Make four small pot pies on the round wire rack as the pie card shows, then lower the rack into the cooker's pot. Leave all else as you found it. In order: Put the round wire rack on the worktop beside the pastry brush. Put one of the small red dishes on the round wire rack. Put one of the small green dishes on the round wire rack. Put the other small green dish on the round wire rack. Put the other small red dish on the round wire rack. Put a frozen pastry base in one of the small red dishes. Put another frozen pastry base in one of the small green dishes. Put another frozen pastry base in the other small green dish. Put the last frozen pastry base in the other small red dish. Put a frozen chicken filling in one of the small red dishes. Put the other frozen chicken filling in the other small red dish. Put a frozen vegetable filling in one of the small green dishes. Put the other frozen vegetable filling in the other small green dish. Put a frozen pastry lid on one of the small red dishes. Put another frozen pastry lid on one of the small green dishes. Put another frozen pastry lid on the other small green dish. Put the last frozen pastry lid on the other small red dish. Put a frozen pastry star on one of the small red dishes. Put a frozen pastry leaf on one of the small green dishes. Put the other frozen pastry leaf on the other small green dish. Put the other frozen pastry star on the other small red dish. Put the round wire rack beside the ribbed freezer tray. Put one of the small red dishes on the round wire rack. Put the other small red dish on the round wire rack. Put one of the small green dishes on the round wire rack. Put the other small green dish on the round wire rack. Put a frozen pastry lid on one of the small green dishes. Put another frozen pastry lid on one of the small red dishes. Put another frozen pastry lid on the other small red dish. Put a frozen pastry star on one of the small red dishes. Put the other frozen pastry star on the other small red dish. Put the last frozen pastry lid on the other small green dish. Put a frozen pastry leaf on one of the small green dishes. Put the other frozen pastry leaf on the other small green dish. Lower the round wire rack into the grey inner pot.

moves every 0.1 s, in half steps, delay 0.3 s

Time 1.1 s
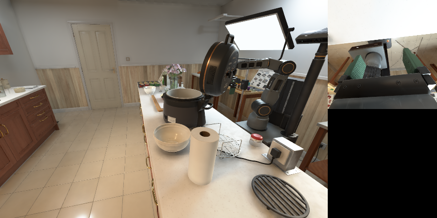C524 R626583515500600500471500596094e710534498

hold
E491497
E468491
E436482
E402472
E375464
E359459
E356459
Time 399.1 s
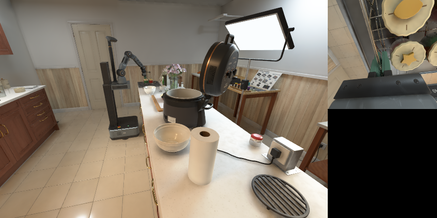C524 R418624874517598502522499402004e361517833

hold
hold
hold
hold
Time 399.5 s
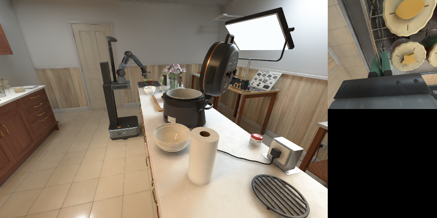C524 R418625874516599503522500402010e362517833

hold
hold
hold
R500500502
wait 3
R494500499499498508500
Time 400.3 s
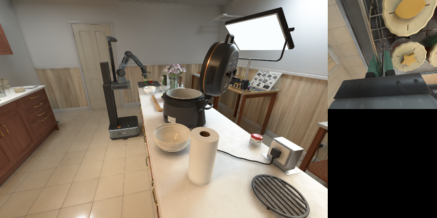C524 R418625874516599503522499402012e362517834

R490502500497496517500
R489504498496496523500
R491504497495496521500
R492506499498488512500
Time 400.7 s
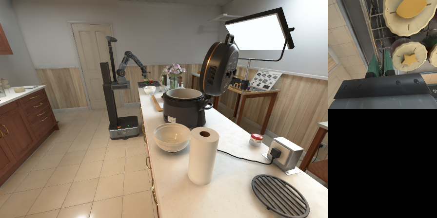C524 R417625874512599502523500403012e363518834

R494506499499480504500
R496504499500476500500
R498500498500474500500
hold
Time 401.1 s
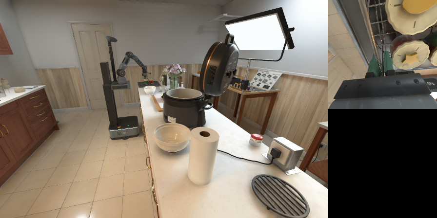C524 R415626874500600500529500404012e365520835

R500500498500494500500
R500500500
R500500500500500500488
hold
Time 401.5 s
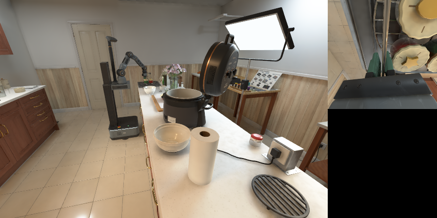C524 R415627873500600500542500409012e365519835

hold
hold
hold
hold
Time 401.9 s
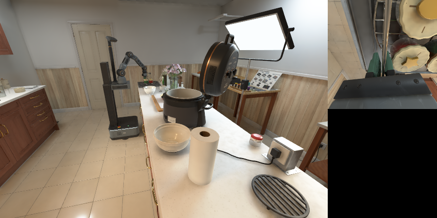C524 R415627873500600500542500409006e365520835

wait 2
R500498500
R502496500502500498500
R502494500
R502492500503500495500
R502490500503500493500
R502490500
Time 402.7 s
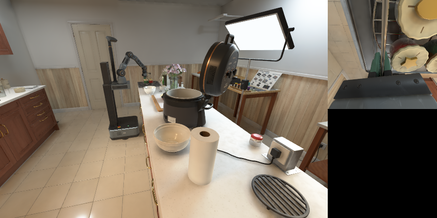C524 R415627873500600500542500409004e365519835

R502488500501500494500
R502486500501500492500
R500484500
R500484498497500492500
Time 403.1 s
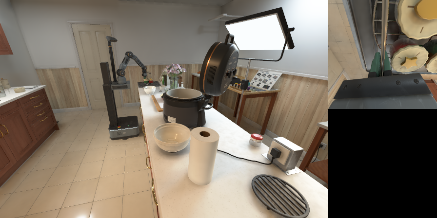C524 R415626873502600503542502409004e364519834

R502484498
R502484498495498493500
R500484498
R500478498493500493500
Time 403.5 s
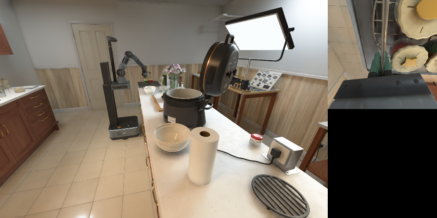C524 R415624873504600505542503409004e363517832

R500478498
R502484498493500493500
R502492498
R500492498
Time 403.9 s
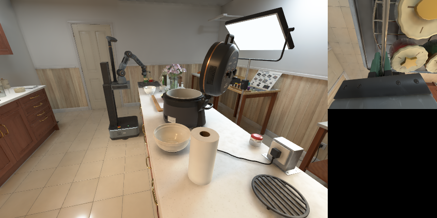C524 R415621873505600504542502409004e361516832

R500492498
R500494498493500493500
hold
R500494498
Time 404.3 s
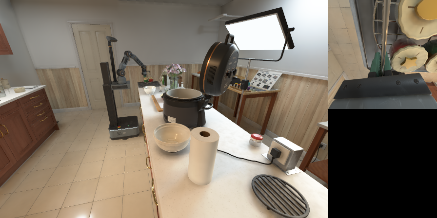C524 R415620873505600504543501410004e361516831

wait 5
R501492496
hold
hold
hold
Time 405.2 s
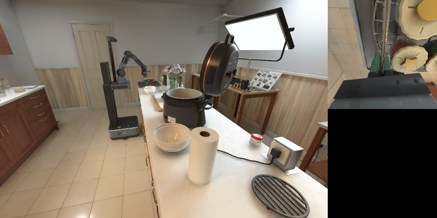C524 R415621873506600503543500410004e361516832

hold
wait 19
R500498498
R500500498
R500504498493500497500
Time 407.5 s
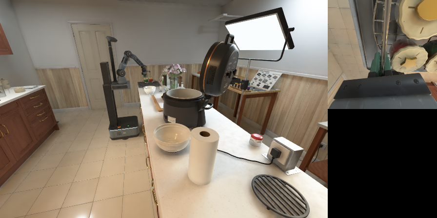C524 R416620873506600503543500410004e361516831

R500508498494500499500
R500510498492500499500
R499510496
R499506496493500497500
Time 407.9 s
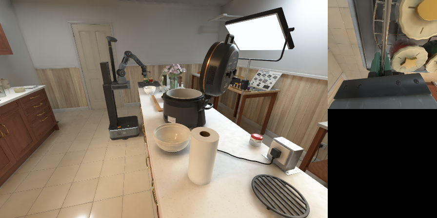C524 R415623873505600503543500410004e362517832

R499504496494500499500
R500500498
R500500498493500497500
hold
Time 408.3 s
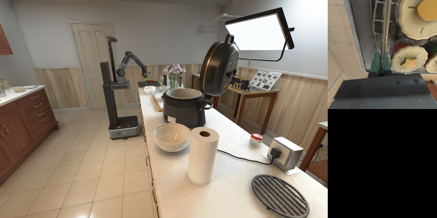C524 R415625873503600502543500410004e364518834

hold
R500494498495498497500
R500494498495494497500
R502494498495492495500
R502494498495492495500
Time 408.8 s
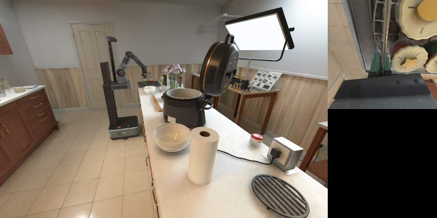C524 R415626873502600501543500410004e364519834

R500494498
hold
hold
hold
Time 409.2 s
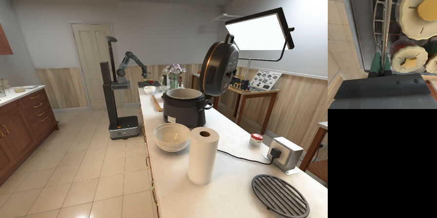C524 R415626873502600501547500412004e364519834

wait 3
R500496498
hold
R500496498495498497500
R502496498
R502496498497496496500
R502494498497494496500
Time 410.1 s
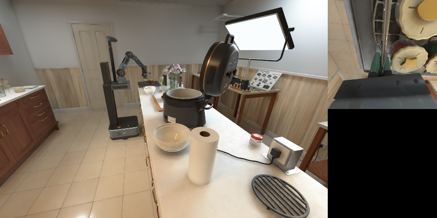C524 R415627873502600500547499412004e364519834

hold
hold
hold
hold
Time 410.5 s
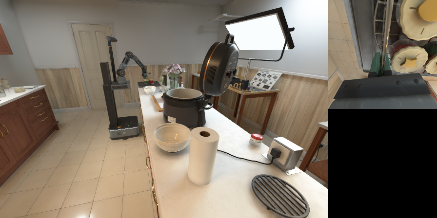C524 R415627873502600501550500413004e365519834

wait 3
R500498500
hold
R500498500497496496500
R500498498497494496500
R500498498495492497500
R500498498495492497500
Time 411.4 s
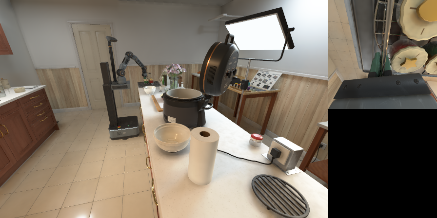C524 R415627873502600500550499414004e365519835

R500498498495494497500
R502498498497496496500
R502498498497496496500
hold
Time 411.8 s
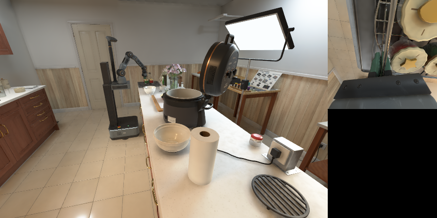C524 R415627873502600501554499416004e365519835

hold
hold
hold
hold
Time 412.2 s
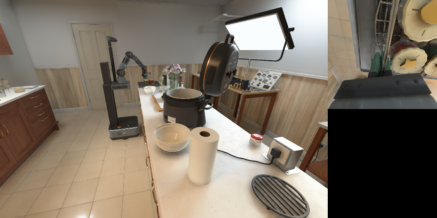C524 R415627873502600501556499417004e365519834

hold
R500492500
R500484500497500494500
R502476500499500494500
R502468498499500492500
R502462498
R502458498495500493500
R500454498
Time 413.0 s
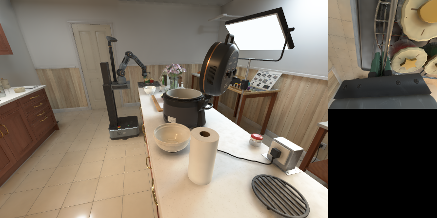C524 R415624873503600503556501417004e363518833

R500448498
R500442498
R502440498
R502438498
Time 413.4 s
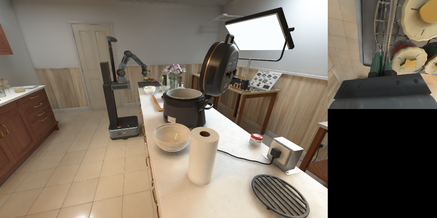C524 R415615873503600503556500417004e359515830

R501438494
R501438492
R502438489
R502438488
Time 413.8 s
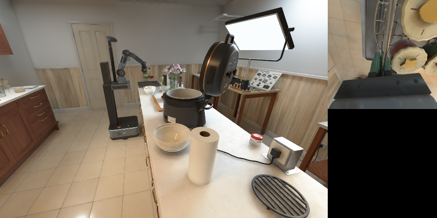C524 R415604873504600503556500417004e354512826

R502438486
R503442481
R502442477
R504442475
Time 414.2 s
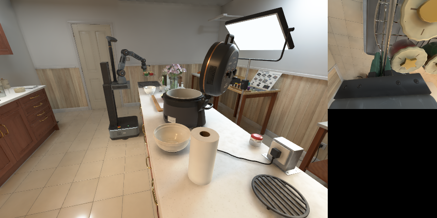C524 R416592870504600503556500417004e350510822

R504444473
R505446471
R505448469
R505448467
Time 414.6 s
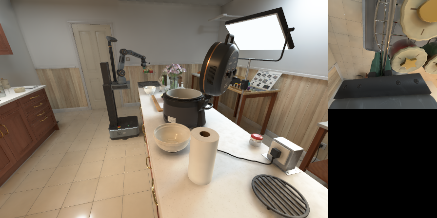C524 R416581866504600503556500417004e346508819

R506450465
R506452463
R506454461
R507454458
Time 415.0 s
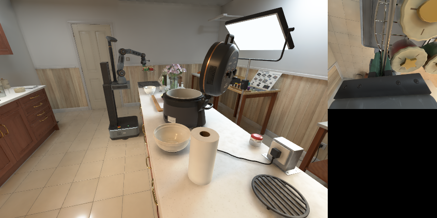C524 R418571859503600503556500417004e343507815

R507458456
R507462458
R506464461
R504468465
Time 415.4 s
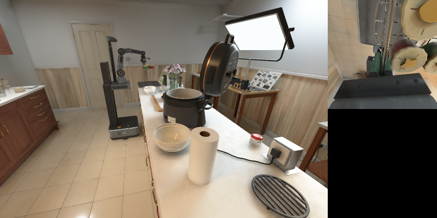C524 R419563851503600503556500417004e340507813

R505474469
R506476473
R504480477
R503482481
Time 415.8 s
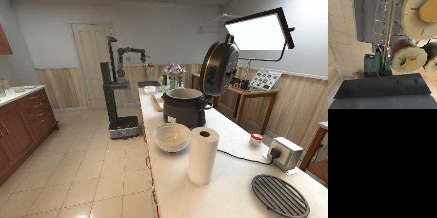C524 R420558843503600503556500417004e339507811

R502486486
R501488492
R499492496
R500494498495498493500
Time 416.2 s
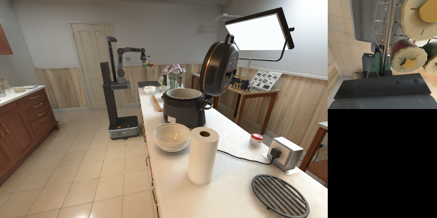C524 R421555839503600503556500417004e338506811

hold
hold
hold
B496500494
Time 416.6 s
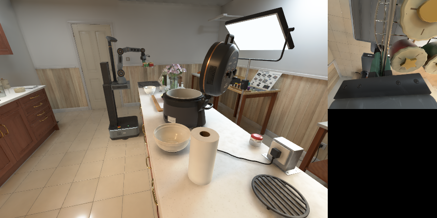C524 R421555839504600503556500417004e338506810

B489500482
B481501468
B473501456
R499492496497502495500 B466502446
R499492496 B461502438
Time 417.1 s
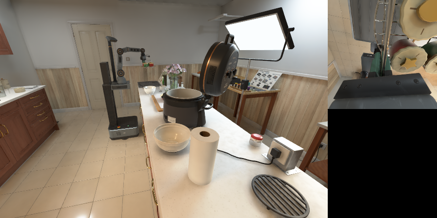C524 R419555835504600502554500416004e334506808

B457503430
B454503426
B452503423
B451503423
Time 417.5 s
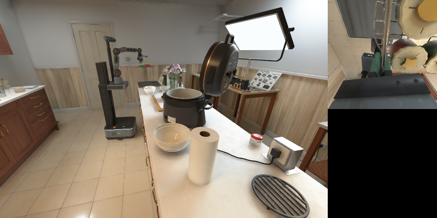C524 R408555815504600502539501408004e319506803

R499494498493500495500 B452503423
B455503427
B459503434
B464502443
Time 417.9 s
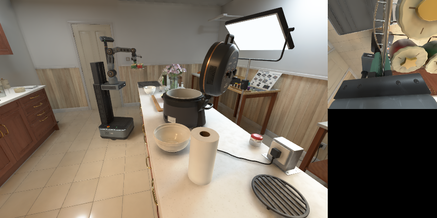C524 R388555791505600501517501401004e298506799

R501494502 B470502454
B478501465
B486501478
R503494500 B494501491
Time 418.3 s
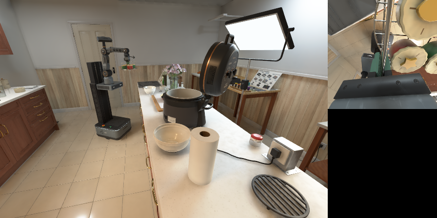C524 R367555775505600500498500400004e282506800

hold
hold
hold
hold
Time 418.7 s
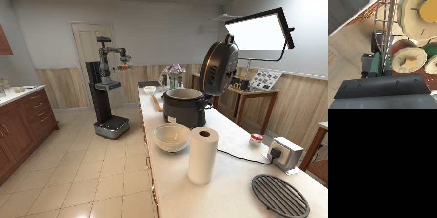C524 R361555772505600500492500400004e278506801

hold
hold
R499494501 B501500499
B503500494
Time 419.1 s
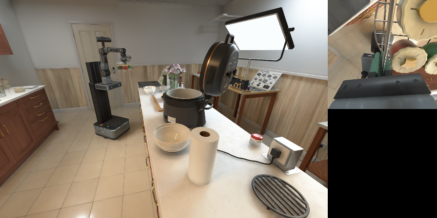C524 R361555772505600500492500400004e278506801

B508500486
B513500477
R500494494 B518499468
B521499459
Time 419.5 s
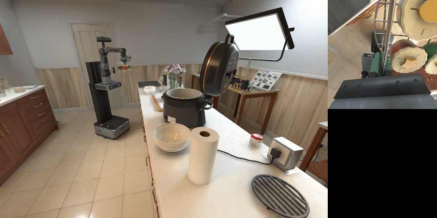C524 R361555771505600500492500400004e279506800

B526499452
B530498447
B534498440
R501494496 B537497433
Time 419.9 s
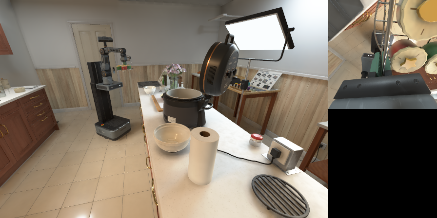C524 R364555758505600499483500402004e286506794

B540497429
B543496424
B545496422
B547496419
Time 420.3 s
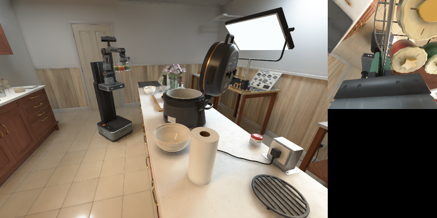C524 R367555733505600498466500406004e296506781

B548496418
R496492499 B550495416
B551495414
R496494497494502501500 B551495415
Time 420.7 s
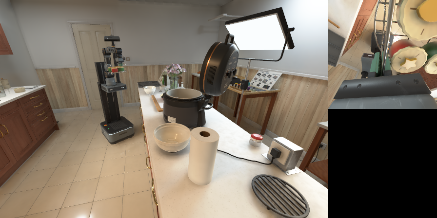C524 R363555700504600497445500416004e305506763

B550495417
B549495418
R498492500492500504500 B549496420
B547496423
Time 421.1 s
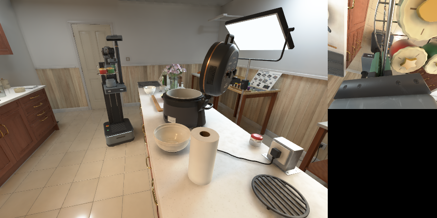C524 R349555665504600496425501434004e310506741

B545496425
B543496428
B540496434
B537497439
